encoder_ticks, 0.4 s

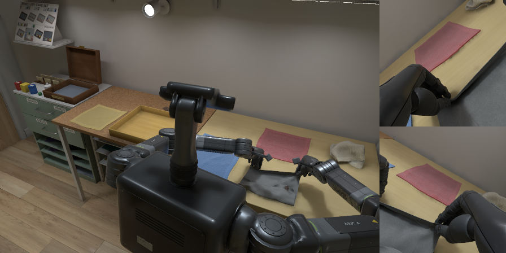R joints 92 53 -99 92 62 -25 46, 633 -204 818, 18 30 -94, 94 22 25, 0, tips 15 41 125, 21 51 126, 4 47 126, -13 47 122, -28 49 109. L joints 79 14 -84 81 30 -67 74, 624 -26 776, 14 -9 -99, -99 6 -14, 0, tips 15 -41 125, 22 -51 126, 4 -48 126, -12 -47 122, -28 -49 109. Torso joints 199. Base. Camera -337 -272 1602, 71 46 -54, 54 -84 -1
3092,2646,924,3091,2757,1758,2574,0,15,41,125,21,51,126,4,47,126,-13,47,122,-28,49,109,2947,2207,1091,2973,2394,1290,2892,0,15,-41,125,22,-51,126,4,-48,126,-12,-47,122,-28,-49,109,199,0,0,2048

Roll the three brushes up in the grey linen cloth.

3092,2647,924,3091,2759,1759,2572,0,17,60,117,20,39,121,5,42,123,-13,47,122,-28,49,109,2949,2222,1098,3014,2373,1271,2912,0,16,-52,121,21,-45,124,4,-44,124,-12,-48,122,-28,-49,109,199,0,0,2048
